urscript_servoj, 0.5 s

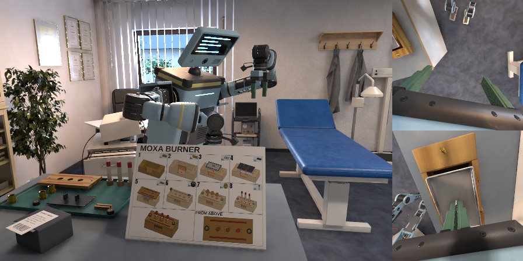R joints 113 65 -107 111 -91 79 15, 432 -344 97, -1 0 -100, 51 -86 -1, 3. L joints 121 18 -68 91 105 -115 80, 428 60 373, 0 0 -100, 0 100 0, 110. Torso joints 476. Base. Camera 1073 -1267 512, -61 77 -21, 79 62 -1
servoj([1.9775, 1.1286, -1.8633, 1.9372, -1.5851, 1.3817, 0.2614]) # right
rq_move(248) # right
servoj([2.1124, 0.3082, -1.1950, 1.5930, 1.8390, -2.0021, 1.3893]) # left
rq_move(0) # left
set_torso([0.476])
set_base([0.000, 0.000, 0.0000])

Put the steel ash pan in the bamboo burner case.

servoj([1.9523, 1.1240, -1.8732, 1.9390, -1.6176, 1.3587, 0.2741]) # right
rq_move(255) # right
set_base([0.000, 0.000, 0.0002])
